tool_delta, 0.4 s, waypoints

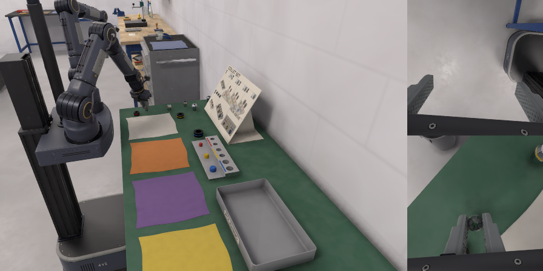R -340 696 1507, 16 94 30, 88 0 -47, 19. L -622 467 1814, 0 100 0, 28 0 -96, 110. Base. Camera 1596, 0 51 86, 100 0 0

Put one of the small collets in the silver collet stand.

R508531449498501507481 L499500500500500500500 B500500500
